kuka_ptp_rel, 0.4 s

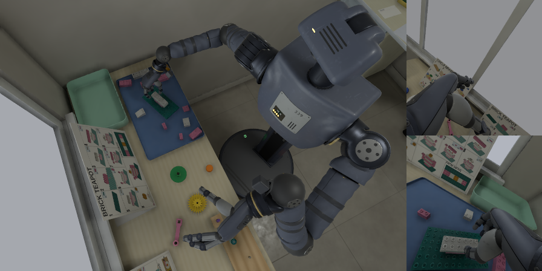R joints -38 43 40 99 71 -52 -10, 336 -558 85, 5 19 -98, 97 -23 1, 26, tips 15 19 124, 15 75 125, 6 44 74, -10 40 66, -21 40 59. L joints 62 14 -26 124 26 -105 103, 552 49 542, 46 -75 -48, -84 -54 4, 96, tips 15 12 123, 21 -106 124, 4 -106 125, -13 -107 122, -28 -104 102. Torso joints 751. Base. Camera 558 85 1160, -23 -27 -93, -76 65 0

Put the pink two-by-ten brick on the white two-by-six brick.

R: PTP_REL {A1 -0.19, A2 -5.24, A3 2.75, A4 2.76, A5 -12.03, A6 0.36, A7 17.04}
R: GRIP(25.0)
L: PTP_REL {A1 0.03, A2 -0.04, A3 -0.06, A4 -0.01, A5 -0.04, A6 -0.03, A7 0.02}
